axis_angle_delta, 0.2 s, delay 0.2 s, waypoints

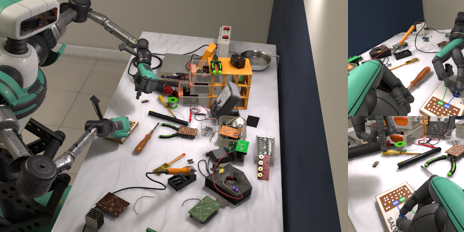R 392 94 38, -35 60 -72, 87 50 0, 0, tips 15 36 124, 16 56 126, 7 44 66, -10 42 59, -21 41 54. L 454 221 103, -18 -56 -81, -64 69 -34, 0, tips 21 -44 80, 18 -48 124, 6 -43 74, -10 -40 66, -22 -38 60. Base. Camera 787 -1329 1181, -10 80 -59, 99 15 4

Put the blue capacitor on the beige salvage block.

right position: 0.0 0.0 -0.3; rotation: 0.54 -0.81 -0.21 0.1; gripper: 0.1; thumb: 0.2 0.7 -0.2; index: 0.2 -0.7 -0.3; middle: 0.0 0.0 0.0; ring: 0.0 -0.1 0.0; little: 0.1 -0.1 0.1
left position: 0.0 0.0 0.0; thumb: 0.0 0.0 0.0; index: -0.1 -0.1 0.0; middle: 0.0 0.1 0.0; ring: 0.0 0.0 0.0; little: 0.0 0.0 0.0
base: 0.0 -0.1 0.0
